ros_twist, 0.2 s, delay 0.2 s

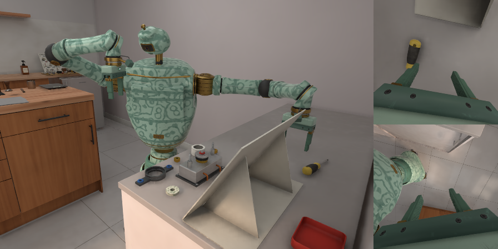R 386 -131 249, -1 0 -100, 99 -17 -1, 65. L 441 613 88, 1 1 -100, -63 -78 -1, 80. Base. Camera 1312 250 447, -94 -8 -32, -9 100 2

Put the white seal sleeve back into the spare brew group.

right_twist: {linear: {x: 0.000, y: 0.000, z: 0.000}, angular: {x: 0.00, y: 0.00, z: 0.00}}
right_gripper: {position: 0.065}
left_twist: {linear: {x: -0.060, y: -0.213, z: 0.008}, angular: {x: -0.01, y: -0.01, z: 0.36}}
left_gripper: {position: 0.080}
cmd_vel: {linear: {x: 0.000, y: 0.000}, angular: {z: 0.00}}
